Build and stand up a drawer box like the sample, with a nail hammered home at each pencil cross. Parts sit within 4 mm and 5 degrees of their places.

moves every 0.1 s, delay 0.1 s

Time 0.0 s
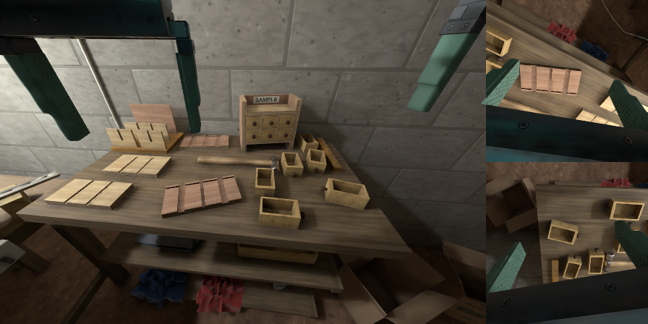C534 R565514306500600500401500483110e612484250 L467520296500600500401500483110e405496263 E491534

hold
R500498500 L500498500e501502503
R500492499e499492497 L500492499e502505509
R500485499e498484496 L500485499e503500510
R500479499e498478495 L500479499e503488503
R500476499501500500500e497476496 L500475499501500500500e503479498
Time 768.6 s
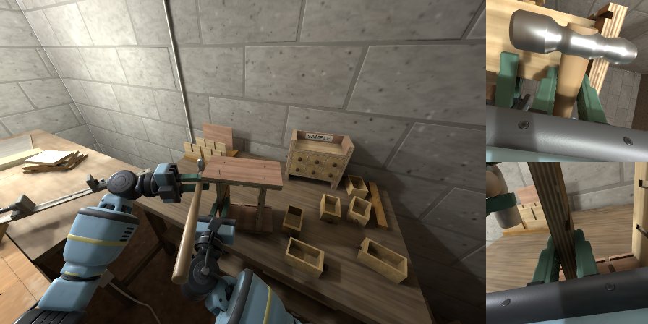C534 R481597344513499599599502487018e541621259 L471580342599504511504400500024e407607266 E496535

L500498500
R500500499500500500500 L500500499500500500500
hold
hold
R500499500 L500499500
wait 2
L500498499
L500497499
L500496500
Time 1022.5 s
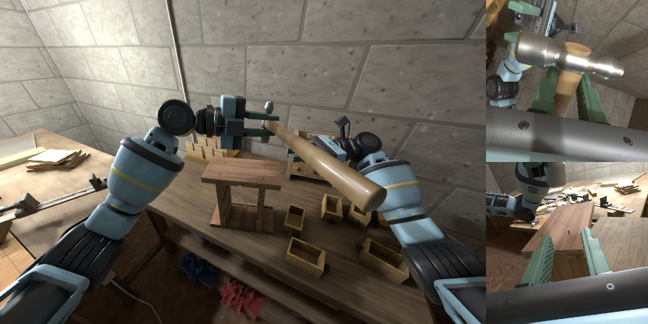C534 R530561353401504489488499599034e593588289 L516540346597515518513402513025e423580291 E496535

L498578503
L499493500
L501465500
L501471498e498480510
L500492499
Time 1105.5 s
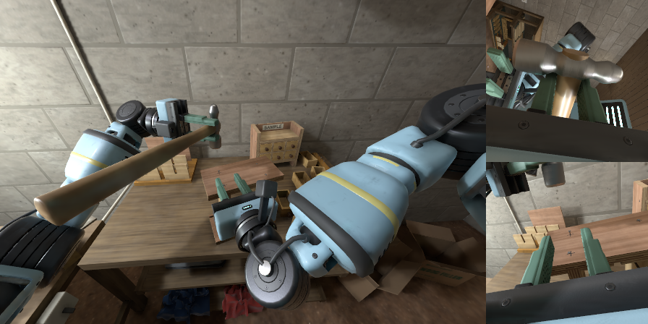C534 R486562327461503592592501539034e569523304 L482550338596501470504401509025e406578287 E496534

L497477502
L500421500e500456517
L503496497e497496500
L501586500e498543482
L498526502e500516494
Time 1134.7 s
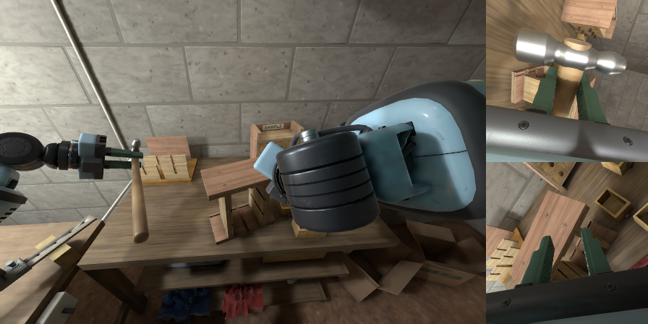C534 R519555326501562578580547462034e595517294 L418573355570548552548413516024e367573255 E496535

R531497499489506514500 L490529511498488515500
R531497499489507513500 L491529510498489515500
R530496499489507513500 L492529510497489514500
R529496499490507514500 L491529510497489514500
R530496499490507514500 L492529509496489515500
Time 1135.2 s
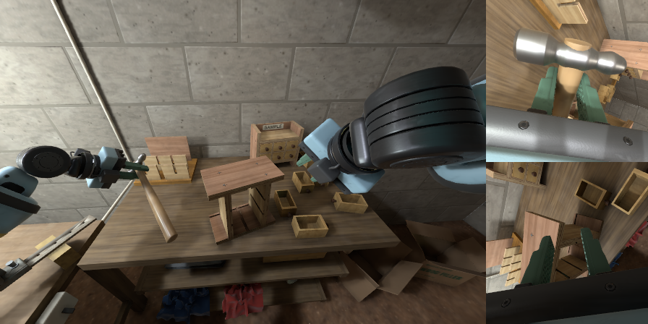C534 R535553325492576564560555442034e616525283 L412589361542567562565430531024e367572256 E496535

R530496499489507514500 L492529508495490514500
R530496499489506514500 L494528505492491512500
R529496499489506513500 L496528502488493511500
R529496499489507513500 L498526499484495509500
R528497500489507513500 L499524498483496507500
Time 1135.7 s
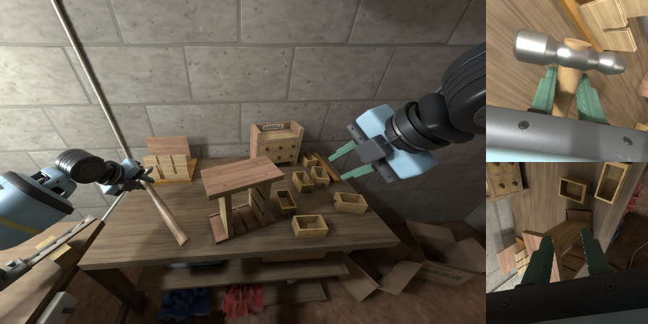C534 R551551325478584549538554425034e629533269 L409605363516584552572454552024e373573264 E496535

R526501501489507513500 L500524497482496506500
R523504501489507512500 L500523496483497506500
R521506502488508512500 L500521497483497506500
R519507502488508512500 L499520497484498506500
R519507502488508512500 L500517497485499505500
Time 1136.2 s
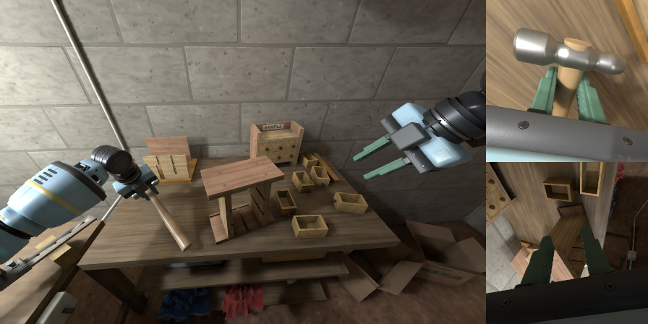C534 R563553326463586535515542411034e636538259 L409618361504597523572482567024e384572276 E496535

R519508502487507512500 L500514497488499504500
R519507503487507511500 L501510498491499503500
R519507503488508511500 L500507499494499502500
R518507502488508512500 L500503500497500502500
R519507502488507512500 L500500500499500501500
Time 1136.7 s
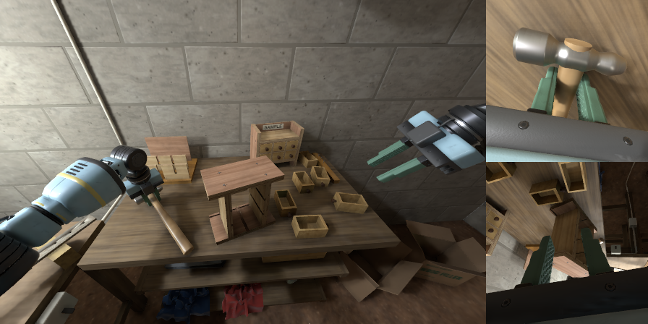C534 R574557327448583520494521402034e638542254 L409624361499600507572496570024e392571282 E496535

R517506503488506510500
R515505503490506509500
R512505502492505508500
R510503501494504506500
R505502500496502503500
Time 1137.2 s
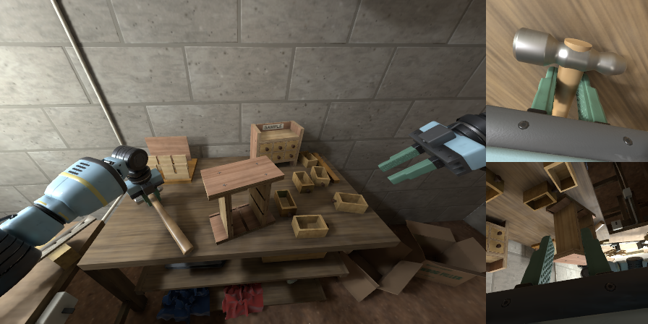C534 R581560329437576512483501401034e639544253 L409624361498600507572496570024e392571282 E496535

hold
R500500500
hold
L500499499
L500501499
L500502500
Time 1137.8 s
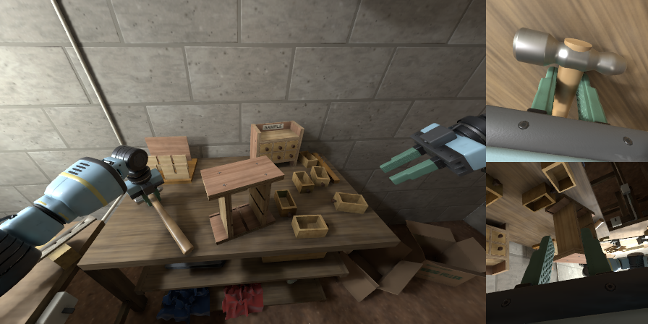C534 R582560329436576511483500402034e639544253 L409624361499600507572496570024e392571282 E496535

L500503500
L500503500
L500504500
L500503500
L500503500
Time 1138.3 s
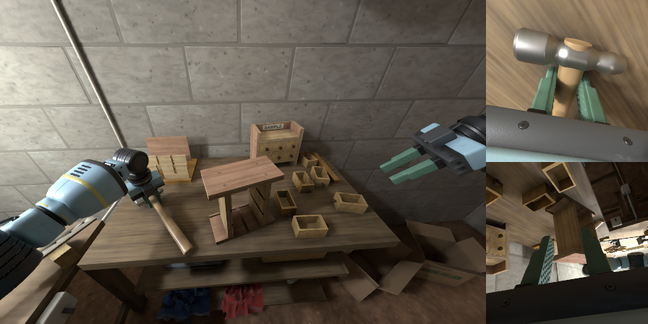C534 R582560329436576511483500402034e639544253 L409626361499600507572496570024e393572282 E496535

L500503500
L500503500
L500503500
L500503500
L500503499
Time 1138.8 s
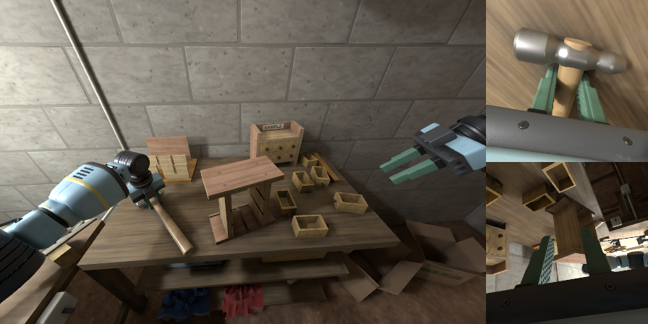C534 R582560329436576511483500402034e639544253 L409629361499600507572496570024e393573282 E496535

hold
L500500500
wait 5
L500500500500500500516
hold
hold
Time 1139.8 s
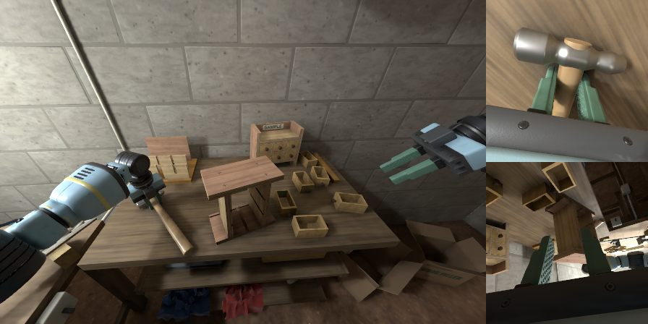C534 R582560329436576511483500402034e639544253 L409628361498600507572496570038e393573282 E496535

L500501499
hold
hold
R500505502501499497510 L500491499
R501510505503497493500 L500480498
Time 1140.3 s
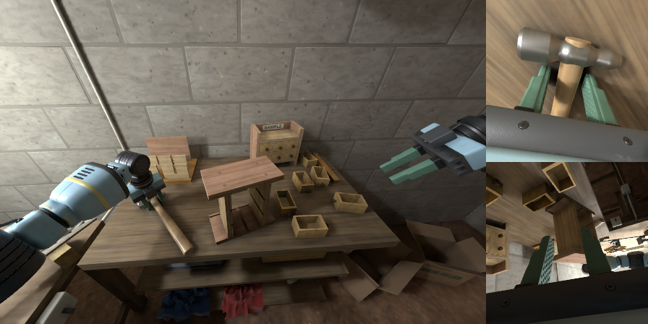C534 R582561329437577511483501401034e639544253 L409627360498600507572496570040e393572282 E496535

R501515508505495489500 L500467497
R502519510506495486500 L500461494500498498500
R502522511507494484500 L497462487498493494500
R502522512507494484500 L495468480497489491500
R502522512507494484500 L493472476496486489500
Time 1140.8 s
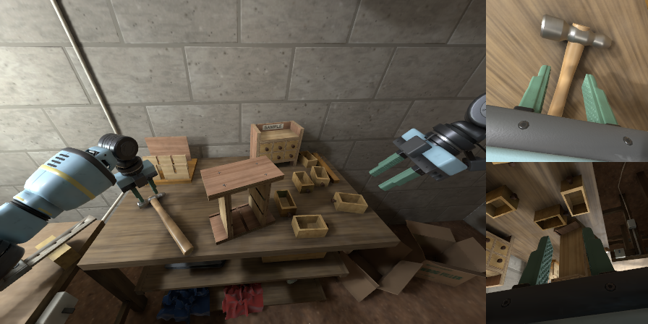C534 R583571335457589516495515401044e636544259 L408609355505600506564492576040e386567279 E496535

R502521512507493484500 L494474476496486488500
R502519511508492484500 L494474476496486488500
R500517511508491485500 L494474477496486488500
R499516510508491486500 L494474476495485488500
R498515510508490486500 L494475477496486488500e481496481
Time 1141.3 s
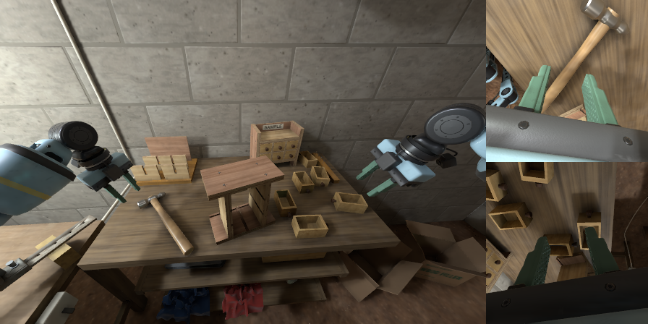C534 R583581341481595524516528405044e634545264 L405595342526597503539487591040e375566269 E496535

R498514510508490486500 L494474477496486488500
R497513510509490487500e496499507 L494473477496486488500
R496512509509489487500 L494474478496486488500
R495511509509488487500 L493474477496486488500
R492511508509488488500 L494473478496486488500
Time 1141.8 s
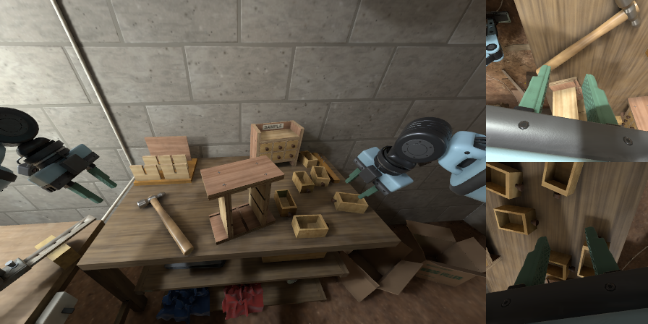C534 R581588346498593538542535416044e632545267 L402580330545589507510488599040e366564258 E496535

R489510507509488489500 L494473478496486488500
R488510507509488490500 L493473478496486488500
R487509507510488490500 L493474478496486488500
R486509506510488490500 L494476480496487489500e487491473
R485509505509487490500 L495478482497489490500e488489473
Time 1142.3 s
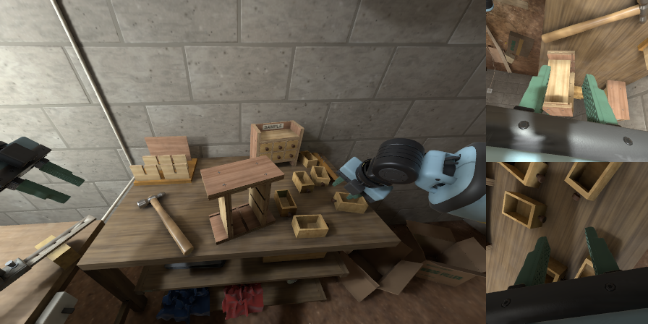C534 R574593350505584554567538436044e630548270 L398566318560579515481495598040e358561244 E496535

R483508504510487490500 L495482486498491492500
R481508502511487491500 L496487489498493494500
R478507501511487492500 L498492494499496496500
R477507500511487492500
R476507500511487492500
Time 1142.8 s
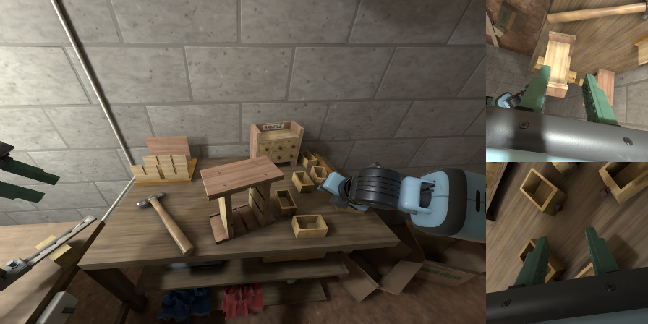C534 R564597351503570571586535462044e628552273 L397560313565573521470500595040e355558236 E496535

R476506499511487492500
R474506496511487493500
R474505494512488493500e494507507
R472504492513488494500
R470502490514487494500
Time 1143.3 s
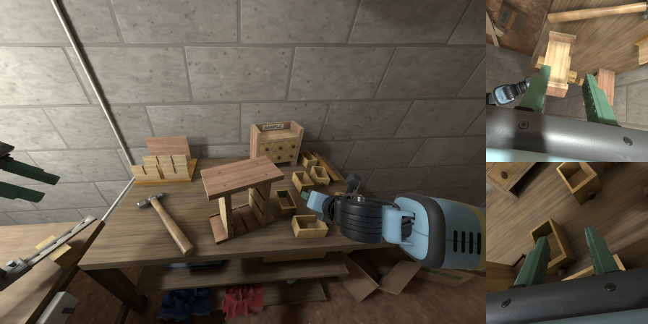C534 R549600349493553585596528490044e624557277 L397560314565573521470500595040e355558236 E496535

R471503488513488495500
R471502487514488495500
R471501486514489495500
R471500483515489495500
R471497480516490496500e488515508
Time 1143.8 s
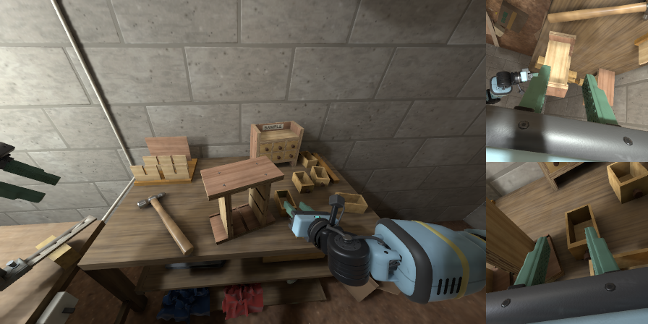C534 R534601341478531593597517517044e620565280 L397560314565573521470500595040e355558236 E496535

R473496478516491496500
R473495477516491497500
R474495478516491497500
R476495484514493497500
R478496493512494498500
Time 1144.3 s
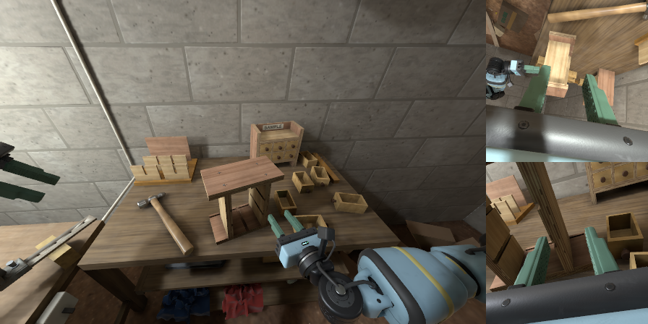C534 R520599330465506593594503535044e613574284 L397560314565573521470500595040e355558236 E496535

R484499506
R490500514502499500500e491498509
R496499512
hold
hold
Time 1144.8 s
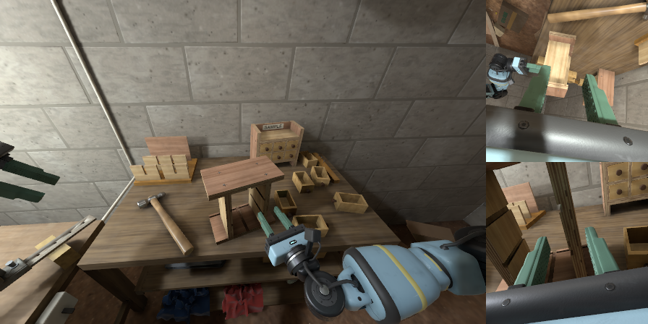C534 R515598333462500593593500538044e609574287 L397560313565573521470500595040e355558236 E496535

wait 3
L499501501
hold
L500501500
L500501500
hold
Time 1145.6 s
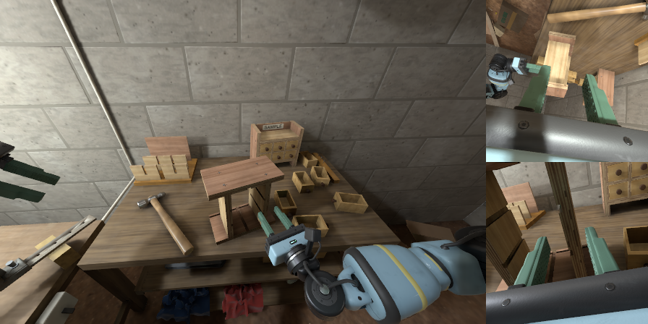C534 R515598333462500593593500538044e609574287 L397560314565573520470500595040e355558236 E496535

hold
R499501508
R497501516501500500500
R494501522
R491500525
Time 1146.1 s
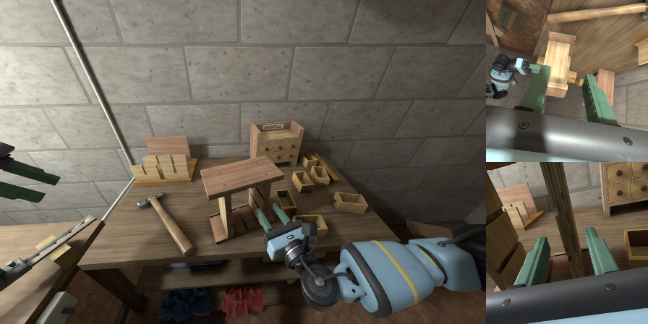C534 R513598339462499593593500538044e607574288 L397560314565573521470500595040e355558236 E496535

R490499525
R492500521e490495509
R494500516
R495500512
R497500506
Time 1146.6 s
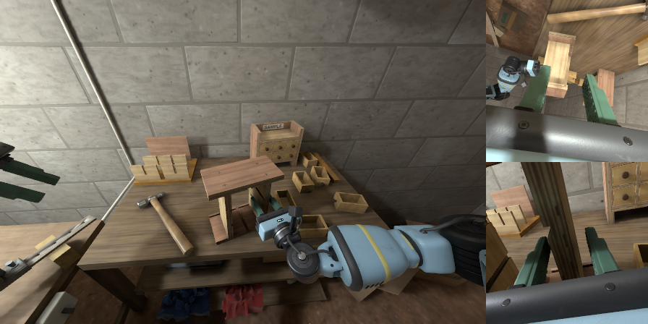C534 R509598350462499593593500538044e602572292 L397560314565573521470500595040e355558236 E496535

hold
hold
R500500500500500500460
R500500500500500500460
R500500500500500500461
hold
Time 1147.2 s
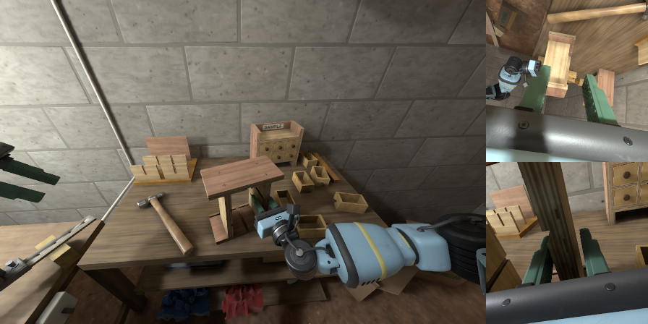C534 R509598350462499593593500538018e602572292 L397560314565573521470500595040e355558236 E496535

hold
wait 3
R500495500
R500490500
R500481500500500501500
R501475500500500504500
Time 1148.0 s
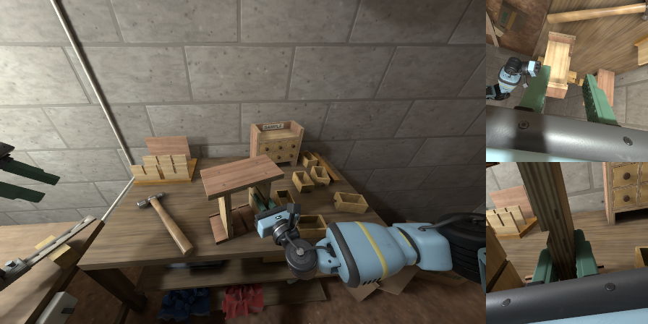C534 R509596350462501593593499538018e603570292 L397560314565573520470500595040e355558236 E496535

R502476501498500509500
R503481501496500514500
R504484501495500516500
R504485501494500516500e506497496
R505485501494500516500e506496496
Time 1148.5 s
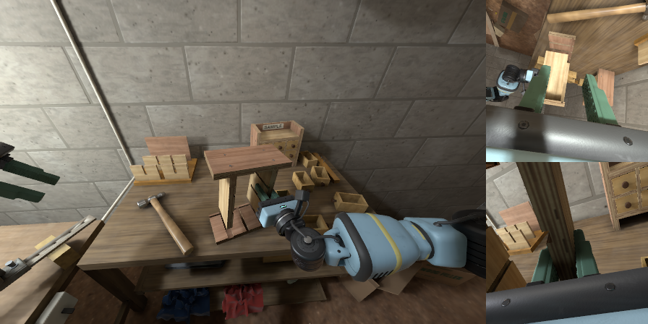C534 R510586351462500593591520537018e606568291 L397560314565573521470500595040e355558236 E496535

R505484501495500516500
R504485501494500516500
R504484501494500517500
R504485500495500516500
R504485500495500515500
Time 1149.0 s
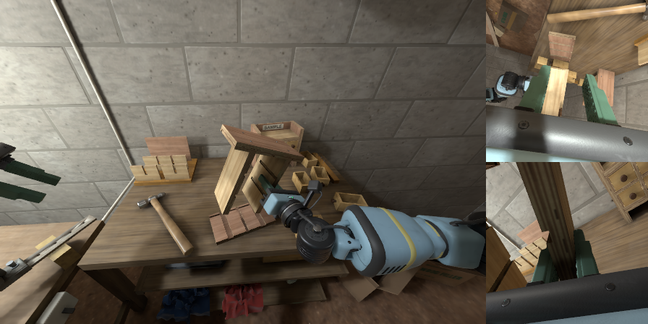C534 R513579351462500593580549533018e610568288 L397560314565573521470500595040e355558236 E496535

R504484501495500515500
R505484501495500516500
R505485501495500516500e505497497
R504485501495500516500
R504484501495500515500
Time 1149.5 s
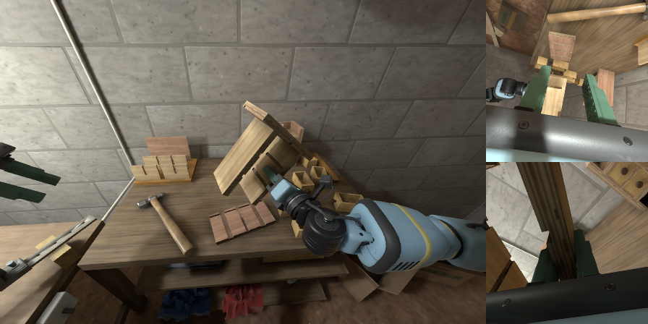C534 R515571352462499593562574526018e612567287 L396560314565573521470500595040e355558236 E496535

R504485501494500515500
R504485501495500515500
R504485500495499515500
R504485500495499515500
R505486501495500514500
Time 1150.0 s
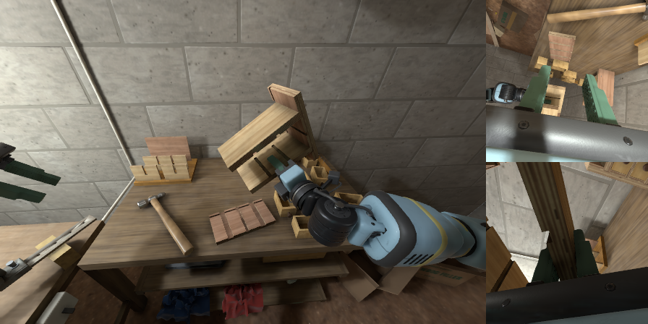C534 R518563352462499592539591517018e614567285 L397560314565573521470500595040e355558236 E496535

R505489501495500514500
R504491501495500515500
R504493501495500515500
R503494501495500514500e502501498
R502496500498500508500
